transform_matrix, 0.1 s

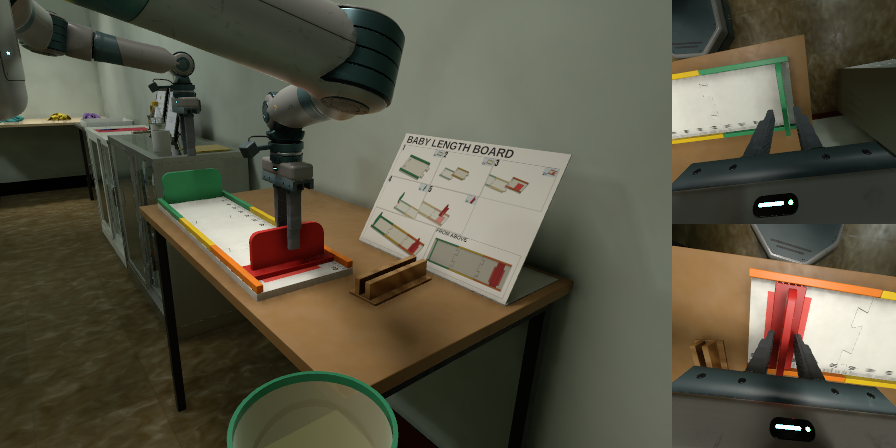R 529 43 76, 0 0 -100, -9 100 0, 36. L 469 686 177, 0 -1 -100, -9 100 -1, 36. Base. Camera 204 -731 383, 47 83 -31, 87 -49 1
right matrix: -0.996 -0.094 -0.005 0.529 -0.094 0.996 -0.004 0.043 0.005 -0.003 -1.000 0.076; gripper: 0.036
left matrix: -0.996 -0.094 0.001 0.469 -0.094 0.996 -0.008 0.686 0.000 -0.008 -1.000 0.177; gripper: 0.036
base: 0.000 0.000 0.000

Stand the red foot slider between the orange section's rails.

right matrix: -0.996 -0.094 -0.005 0.529 -0.094 0.996 -0.004 0.043 0.005 -0.003 -1.000 0.110
left matrix: -0.996 -0.094 0.001 0.469 -0.094 0.996 -0.008 0.686 -0.001 -0.008 -1.000 0.177
